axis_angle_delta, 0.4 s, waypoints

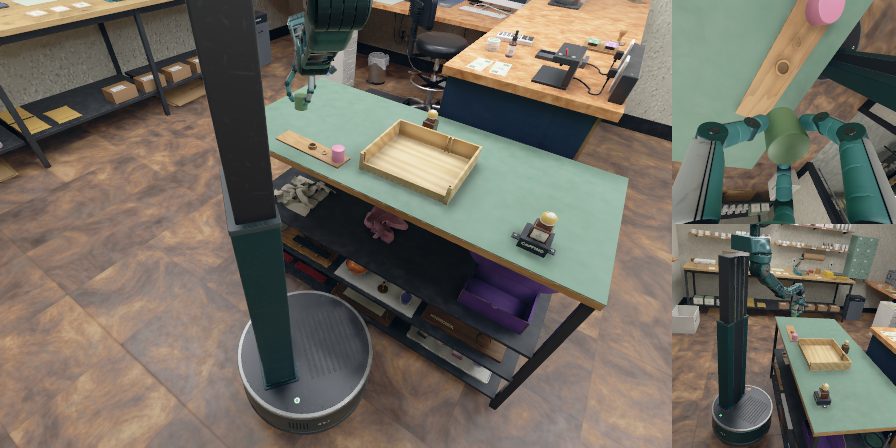R 137 541 180, -23 -19 -96, -74 -61 30, 43, tips 0 -29 152, 25 14 152, -27 16 152. Base. Camera -137 -664 764, 24 67 -70, 95 -30 4

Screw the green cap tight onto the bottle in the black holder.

position: 14.5 -6.6 -0.4; rotation: 0.03 -0.04 1.00 1.3; gripper: 2.8; thumb: 0.0 1.1 -0.4; index: -1.8 -0.8 -0.7; middle: 1.8 -0.9 -0.6
base: 0.0 0.0 0.0
